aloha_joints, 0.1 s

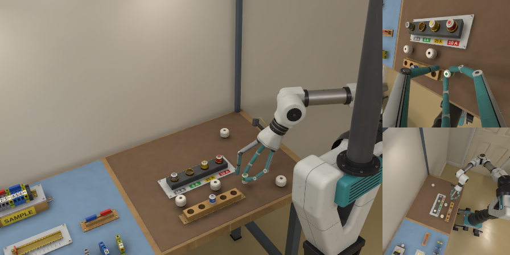R joints 65 62 -73 122 -102 60 -7, 445 -79 61, 21 46 -86, -37 -78 -51, 28, tips 0 -27 200, 15 7 202, -16 8 202. Torso joints 325. Base. Camera -413 663 1090, 69 -43 -59, -56 -83 -5
[1.128, 1.083, -1.276, 2.131, -1.777, 1.039, -0.131, 0.16, 0.000, -0.027, 0.200, 0.015, 0.007, 0.202, -0.016, 0.008, 0.202, 0.325, 0.000, 0.000, 0.000]

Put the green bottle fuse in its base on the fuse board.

[1.195, 0.951, -1.251, 2.054, -1.790, 1.119, -0.011, 0.07, 0.000, -0.027, 0.200, 0.008, 0.006, 0.200, -0.010, 0.006, 0.201, 0.325, 0.000, 0.000, 0.000]
